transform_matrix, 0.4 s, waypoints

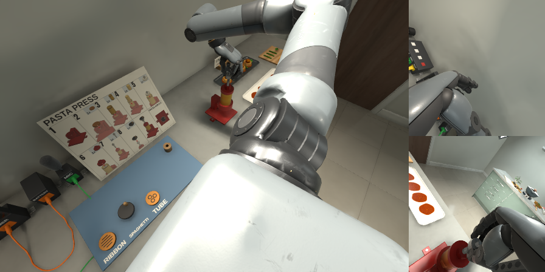R 347 -633 250, 1 1 -100, -97 -25 -1, 20, tips 17 27 124, 25 63 125, 6 64 124, -14 43 56. L 475 280 495, 50 -87 4, -82 -45 36, 96, tips 17 13 122, 29 -106 123, 6 -107 125, -18 -107 121. Base. Head -56 55. Camera 91 -61 682, 32 -47 -82, -83 -56 0
right matrix: 0.247 -0.969 0.009 0.347 -0.969 -0.247 0.010 -0.633 -0.007 -0.011 -1.000 0.250; gripper: 0.020; thumb: 0.017 0.027 0.124; index: 0.025 0.063 0.125; middle: 0.006 0.064 0.124; ring: -0.014 0.043 0.056
left matrix: 0.296 -0.817 0.495 0.475 0.208 -0.451 -0.868 0.280 0.932 0.360 0.037 0.495; gripper: 0.096; thumb: 0.017 0.013 0.122; index: 0.029 -0.106 0.123; middle: 0.006 -0.107 0.125; ring: -0.018 -0.107 0.121
base: 0.000 0.000 0.000
head: -0.978 0.964

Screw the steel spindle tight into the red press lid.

right matrix: 0.592 -0.806 0.014 0.347 -0.806 -0.592 0.004 -0.633 0.005 -0.014 -1.000 0.250; gripper: 0.026; thumb: 0.018 0.024 0.124; index: 0.025 0.067 0.125; middle: 0.006 0.068 0.124; ring: -0.014 0.042 0.057
left matrix: 0.295 -0.817 0.495 0.475 0.209 -0.451 -0.868 0.281 0.932 0.360 0.038 0.495
base: 0.000 0.000 -0.001
head: -0.976 0.963
